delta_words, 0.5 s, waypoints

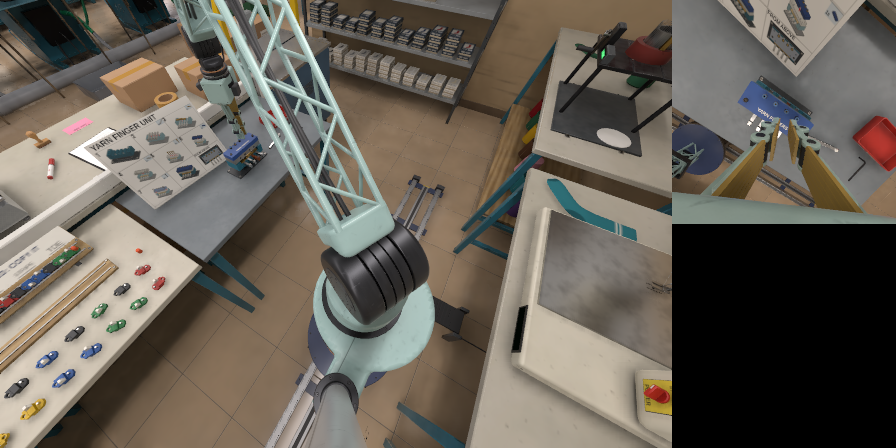R -422 661 868, 0 100 0, 6 0 100, 18. Base. Camera 1653, 0 86 51, 100 0 0

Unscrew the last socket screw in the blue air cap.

R left 30 down 1 near 57 cw 35 B500500499
